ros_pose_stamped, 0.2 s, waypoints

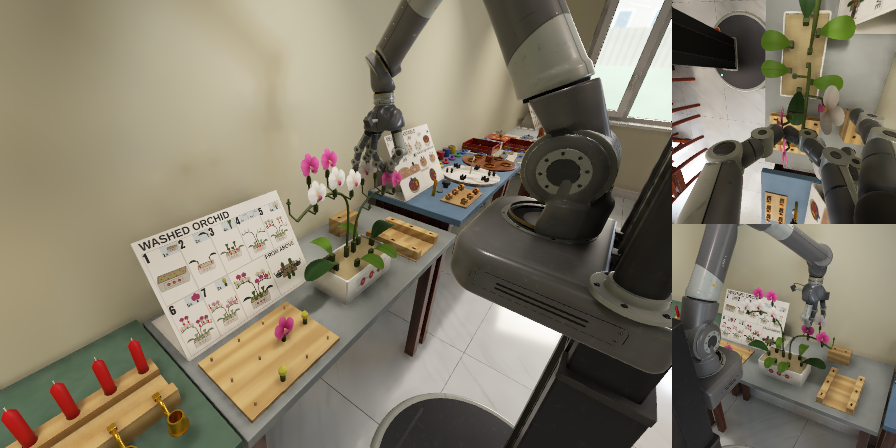R 508 -186 337, -17 2 -99, 99 3 -17, 0, tips 0 -13 175, 30 94 176, 0 8 177, -30 95 176. Base. Camera 24 621 642, 56 -67 -48, -76 -65 3
pose: {position: {x: 0.5076, y: -0.1857, z: 0.3371}, orientation: {x: -0.696, y: -0.713, z: 0.052, w: 0.069}}
gripper: {position: 0.0000}
thumb: {thumb_x: 0.0000, thumb_y: -0.0128, thumb_z: 0.1747}
index: {index_x: 0.0303, index_y: 0.0939, index_z: 0.1760}
middle: {middle_x: 0.0000, middle_y: 0.0075, middle_z: 0.1773}
ring: {ring_x: -0.0303, ring_y: 0.0950, ring_z: 0.1760}
base: {forward: 0.0000, left: 0.0000, turn_left: 0.000}

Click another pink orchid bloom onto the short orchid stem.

pose: {position: {x: 0.5078, y: -0.1863, z: 0.3320}, orientation: {x: -0.696, y: -0.713, z: 0.051, w: 0.069}}
gripper: {position: 0.0001}
thumb: {thumb_x: 0.0000, thumb_y: 0.0083, thumb_z: 0.1633}
index: {index_x: 0.0303, index_y: 0.0940, index_z: 0.1759}
middle: {middle_x: 0.0000, middle_y: -0.0260, middle_z: 0.1566}
ring: {ring_x: -0.0303, ring_y: 0.0948, ring_z: 0.1761}
base: {forward: 0.0000, left: 0.0001, turn_left: 0.000}
